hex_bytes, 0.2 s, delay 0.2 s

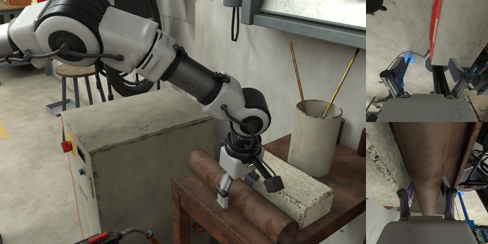R 112 475 604, -1 98 20, -85 10 -52, 58. L -298 285 1391, 0 100 0, 57 0 -82, 96. Camera 1363, 0 45 89, 100 0 0

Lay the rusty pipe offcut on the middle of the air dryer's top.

7B17DB6C08008007FE7F17F57EF8018008007FE000
